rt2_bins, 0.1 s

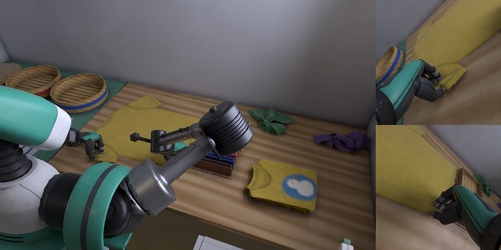R 475 -187 855, 0 0 -100, 99 -11 0, 8, tips 15 35 124, 21 58 125, 4 57 125, -12 55 122, -28 57 109. L 432 110 856, 0 -1 -100, -99 12 0, 16, tips 15 -29 124, 21 -59 125, 4 -61 125, -12 -59 122, -28 -59 109. Base. Camera -241 -473 1680, 73 22 -65, 26 -96 -3

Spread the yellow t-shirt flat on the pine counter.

0 128 128 127 128 128 128 254 128 130 128 128 126 127 128 127 127 128 126 128 127 127 128 129 128 128 128 128 128 236 128 127 128 128 128 128 128 128 128 128 129 128 128 130 128 128 128 128
